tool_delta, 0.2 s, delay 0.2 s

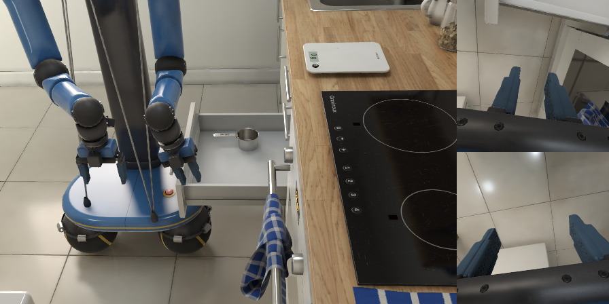R -378 905 1026, 0 100 0, 100 0 -4, 94. L -143 931 1047, 28 96 -1, 96 -28 -5, 35. Camera 1115, -2 63 78, 100 4 0

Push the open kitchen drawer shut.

R500500500 L568423494525500500465
